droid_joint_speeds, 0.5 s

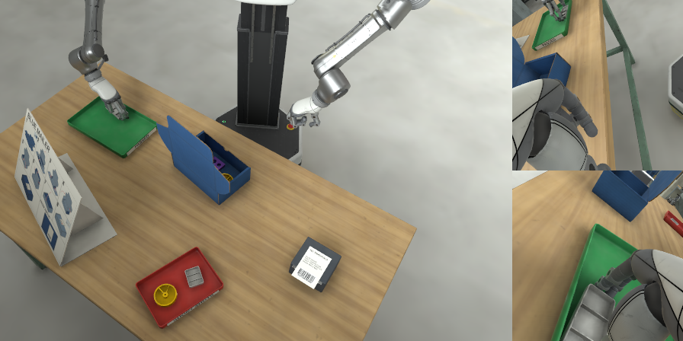R joints -5 74 -23 91 111 -42 -70, 414 -561 819, 0 0 -100, 63 78 0, 95, tips 9 -6 133, 25 107 136, 7 103 135, -11 44 71. L joints 94 53 -123 112 114 -21 -46, 541 181 949, 2 18 -98, 10 98 18, 21, tips 15 -25 122, 17 -77 123, 7 -47 80, -11 -44 71. Torso joints 852. Base. Camera 1565 36 2052, -59 -1 -81, -7 100 4

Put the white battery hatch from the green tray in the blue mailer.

[0.00, 0.00, 0.00, 0.00, 0.00, 0.00, 0.00, 0.25, -0.002, 0.014, 0.001, 0.000, -0.010, 0.002, 0.000, -0.016, 0.001, 0.000, 0.000, -0.008, 0.00, 0.00, 0.00, 0.00, 0.00, 0.00, 0.00, 0.80, 0.000, 0.000, 0.000, 0.000, 0.000, 0.000, 0.000, 0.000, 0.000, 0.000, 0.000, 0.000, 0.000, 0.000, 0.000, 0.000]
